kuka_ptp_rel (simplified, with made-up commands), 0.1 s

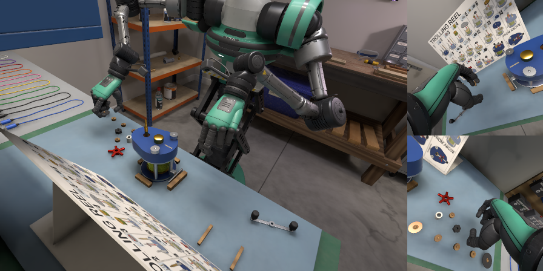R joints 89 65 -109 115 39 -52 73, 492 -234 94, 1 0 -100, 100 -1 1, 19, tips 17 24 106, 17 71 107, 7 43 74, -10 40 66, -21 39 59. L joints 31 39 -30 124 23 -94 46, 481 178 182, 3 1 -100, -100 -9 -3, 28, tips 15 -25 125, 24 -69 126, 6 -68 125, -10 -40 66, -21 -39 60. Torso joints 291. Base. Camera 857 358 525, -70 -38 -60, -56 82 12

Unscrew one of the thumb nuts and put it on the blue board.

R: PTP_REL {A1 0.01, A2 -0.02, A3 0.01, A4 0.04, A5 -0.03, A6 -0.07, A7 0.04}
R: GRIP(18.4)
L: PTP_REL {A1 2.29, A2 -5.52, A3 -3.75, A4 -2.63, A5 -6.00, A6 -5.61, A7 6.06}
L: GRIP(28.5)
